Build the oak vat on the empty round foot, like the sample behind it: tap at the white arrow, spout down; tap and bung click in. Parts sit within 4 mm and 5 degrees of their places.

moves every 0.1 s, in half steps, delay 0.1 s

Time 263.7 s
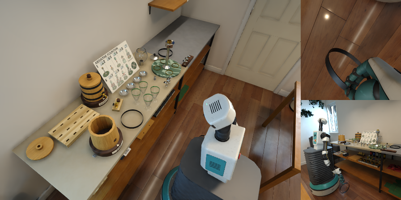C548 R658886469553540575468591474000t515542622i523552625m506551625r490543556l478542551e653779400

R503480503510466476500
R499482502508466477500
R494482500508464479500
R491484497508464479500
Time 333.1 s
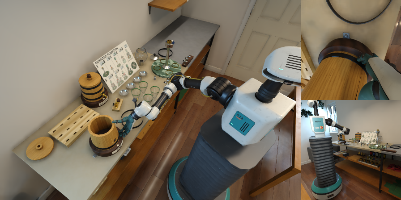C548 R447731399407508464508600500096t505485620i520630607m503634608r488627608l470622587e549691464

Rt498511504m500496503
hold
Rt499507502i500496503m500497503
Rt500502500i500499501m500498501
Rt500498499i500501499m500500499r500501499l500501499
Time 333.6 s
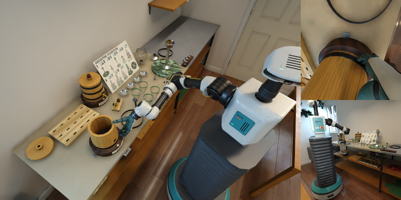C548 R447730399407507464508600500096t505488621i520631607m503635608r488627608l470622587e549691464

R497500497t500496499i500501499m500501498r500503497l499503497
R501504498t500495498r500503497l499503496
R506506498t503486492i500499500m500497501
R508506500t504483488i500498501m501495502r500501499
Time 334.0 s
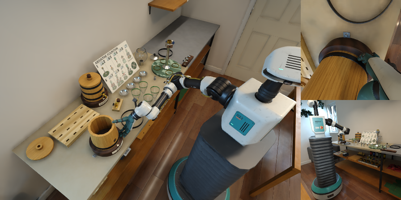C548 R447731399407506464507600500096t505482619i520632606m503636606r488630605l470624585e550691465

R508504500500500500500t506487491i501498501l500501499
R506502500501500498500t507494496r500498502l501498502
R506500498501500498500m500499500r500497503
R504500499501500496500r500497503
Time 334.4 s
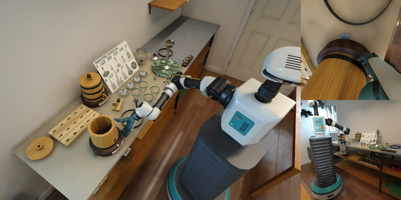C548 R448732399407507464507600500096t512467609i521630607m504631608r487630605l470624585e551691465

R504500499501500496500
R501502498i500498502
R499504496501500498500i500496504
R495506497
